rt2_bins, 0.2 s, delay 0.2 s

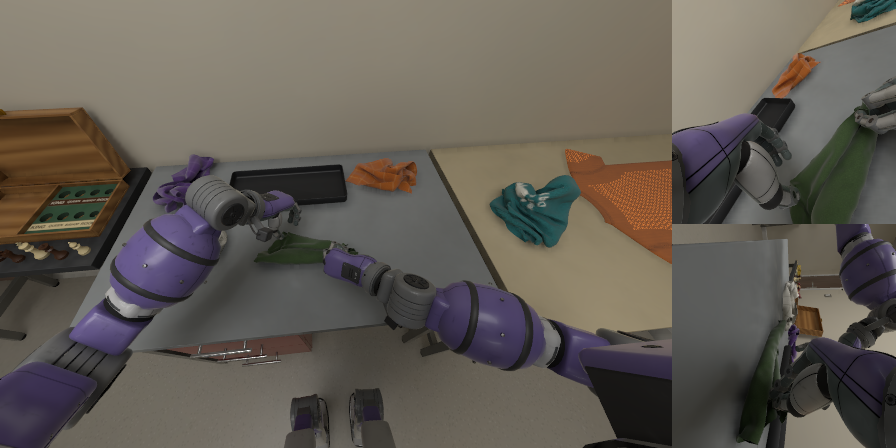R 405 -34 851, 82 0 -57, 10 98 14, 0, tips 16 40 125, 26 47 125, 8 49 126, -10 43 55. L 470 91 873, 0 0 -100, -83 56 0, 36, tips 15 -21 125, 24 -73 126, 6 -72 125, -10 -40 66. Base. Head -5 55. Camera 143 -6 1341, 57 -5 -82, -9 -100 0

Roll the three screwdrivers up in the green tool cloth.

0 128 128 128 128 128 128 255 128 128 128 128 128 128 128 128 128 128 128 128 131 122 118 135 137 128 158 128 128 128 128 128 128 128 128 128 128 128 128 128 128 128 128 128
